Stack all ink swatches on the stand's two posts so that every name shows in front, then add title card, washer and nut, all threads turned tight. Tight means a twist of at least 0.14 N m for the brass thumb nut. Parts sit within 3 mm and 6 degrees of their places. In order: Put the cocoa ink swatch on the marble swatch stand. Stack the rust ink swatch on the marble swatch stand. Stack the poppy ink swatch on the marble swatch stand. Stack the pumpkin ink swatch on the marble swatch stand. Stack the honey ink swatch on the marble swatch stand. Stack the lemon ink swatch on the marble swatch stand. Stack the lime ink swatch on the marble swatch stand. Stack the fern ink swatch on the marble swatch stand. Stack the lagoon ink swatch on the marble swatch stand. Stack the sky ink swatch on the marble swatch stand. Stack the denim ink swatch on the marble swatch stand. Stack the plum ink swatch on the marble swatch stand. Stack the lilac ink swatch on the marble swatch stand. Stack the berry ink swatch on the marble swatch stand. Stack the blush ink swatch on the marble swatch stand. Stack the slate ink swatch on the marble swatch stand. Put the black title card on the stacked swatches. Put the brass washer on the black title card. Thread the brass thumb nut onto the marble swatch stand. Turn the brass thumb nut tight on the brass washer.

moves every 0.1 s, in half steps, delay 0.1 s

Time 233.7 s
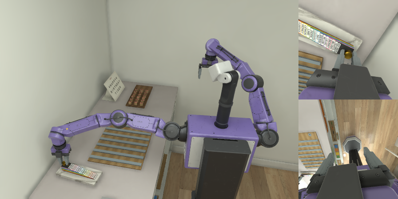C533 R593687607500600500600500491094e637659542 L377773502500600500401500513025e458705519

L500500500500632500500
L502500500500632500500
L502500500500632500500
L502500500500632500500
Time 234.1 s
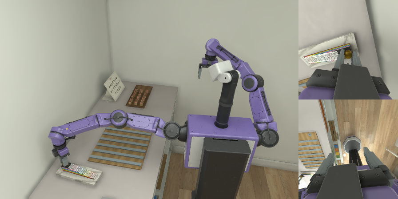C533 R593687607500600500600500491094e637659542 L377773502500600500431500573025e458705519

L502500500500632500500
L502500500500630500500
L502500500502630500500
L502500500502632500500
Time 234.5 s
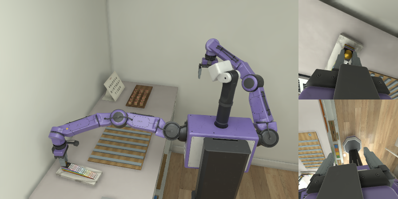C533 R593687608500600500600500491094e637659542 L377773502500600500511500599025e458704519

L502500500500632500500
L502500500500632500500
L502500500500626500500
L502500500500602500500
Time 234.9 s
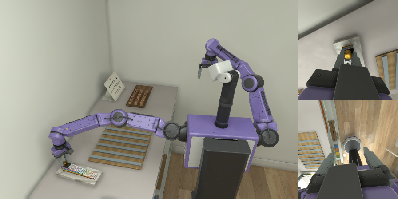C533 R593687608500600500600500491094e637659542 L377773502500600500571500570025e458704519

L502500500500572500500
L502500500500550500500
L502500500500540500500
L502500500500538498500
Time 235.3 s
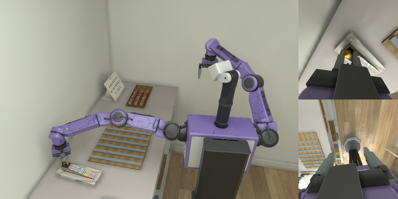C533 R593687608500600500600500491094e637659542 L377773502500600500596500527025e458703519

L502500500500538498500
L502500500500538500500
L502500500500538500500
L502500500500538500500
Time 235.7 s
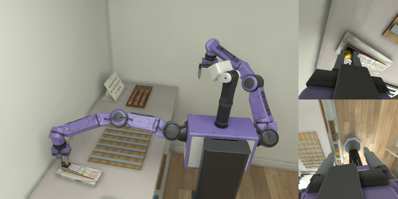C533 R593687608500600500600500491094e637659542 L377773502500600500600500502025e458704519

L502500500500538500500
L502500500500530500500
L502500500500522500500
L502500500500516498500
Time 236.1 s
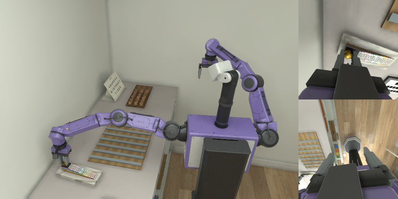C533 R593687608500600500600500491094e637659542 L377773502500600500598500482025e458703519

L502500498500514498500
L502500498500514500500
L502500500500514500500
L502500500
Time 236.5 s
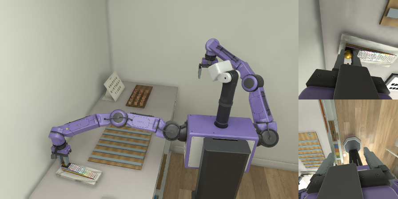C533 R593687608500600500600500491094e637659542 L377773502500600500597500474025e458704518

hold
hold
L502500500500512500500
L502500500500522500500
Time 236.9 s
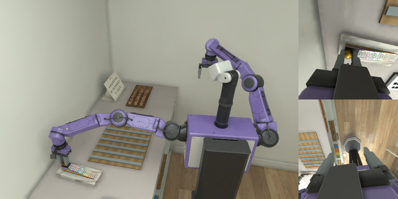C533 R593687608500600500600500491094e637659542 L377773502500600500596500472025e458703518

L502500500500522500500
hold
hold
hold
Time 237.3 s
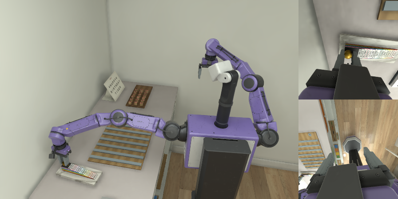C533 R593687608500600500600500491094e637659542 L377773502500600500593500462025e458703519

L502500500500502500515
hold
hold
hold
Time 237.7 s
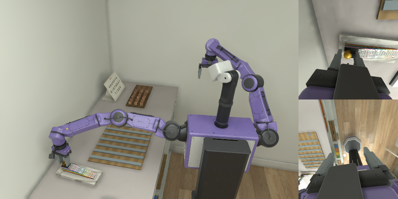C533 R593687608500600500600500491094e637659542 L377773502500600500592500462040e458703519

L500496500
L500482500e498502504
L500464500
L502434498
L506412498
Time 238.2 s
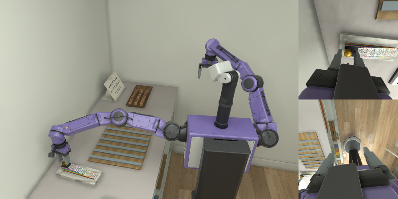C533 R593687608500600500600500491094e637659542 L377770502500600500592500462040e459703519

L520400493
L535404488
L541420488
L536442490
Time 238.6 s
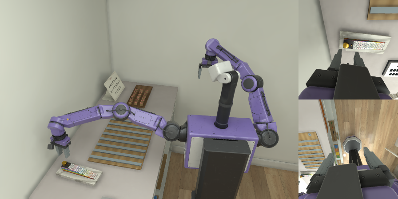C533 R593687607500600500600500491094e637660542 L381754501499600500592501462040e461694522

L522468495500500498500
L510486496
hold
hold
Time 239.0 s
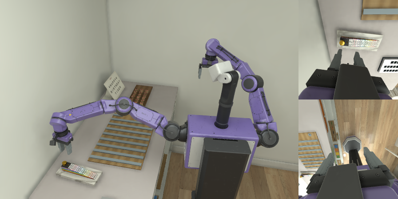C533 R593687608500600500600500491094e637660542 L384748500500600500592500462040e464688525

hold
hold
hold
hold
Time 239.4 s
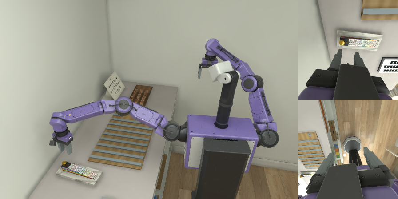C533 R593687608500600500600500491094e637660542 L384748500500600500592500462040e464687525

hold
hold
hold
hold
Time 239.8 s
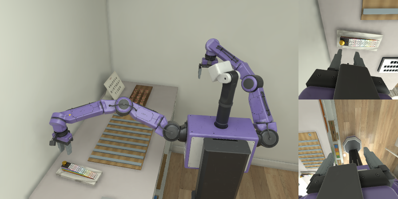C533 R593687608500600500600500491094e637660542 L384748500500600500592500462040e464688525

hold
hold
hold
hold
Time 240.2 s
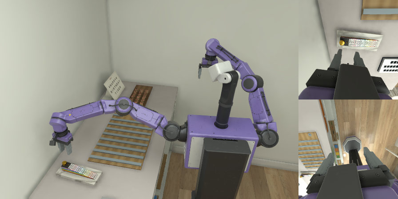C533 R593687608500600500600500491094e637660542 L384748500500600500592500462040e464688525

done
